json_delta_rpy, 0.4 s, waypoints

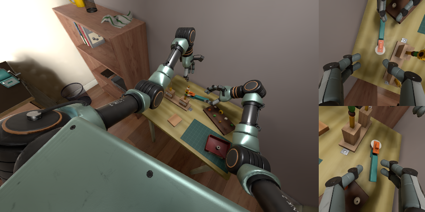R 642 -30 78, 14 67 -73, 93 16 33, 40, tips 0 -29 146, 12 28 146, -12 28 147. L 686 117 153, 12 -26 -96, -99 -6 -11, 50, tips 0 34 145, 12 -33 147, -12 -33 146. Base. Camera 118 32 631, 49 25 -83, 45 -89 0

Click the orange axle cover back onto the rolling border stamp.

{"done": true}
